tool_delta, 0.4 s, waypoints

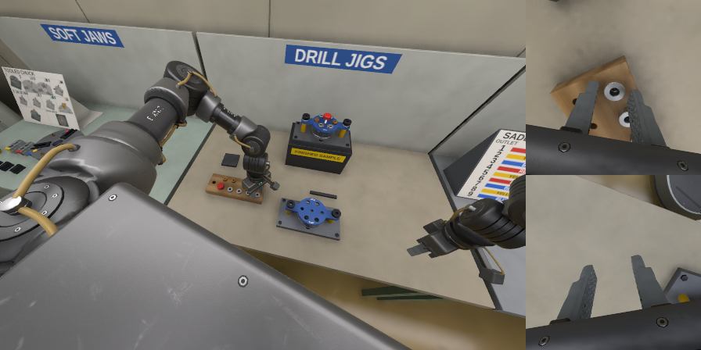R 457 540 126, 1 100 0, -95 1 -32, 40. L -24 657 382, 0 100 0, -76 0 -65, 34. Base. Head 28 54. Camera 710, 0 81 59, 100 0 0

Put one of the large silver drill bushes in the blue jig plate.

R500500500 L500500512501500502500 E499500
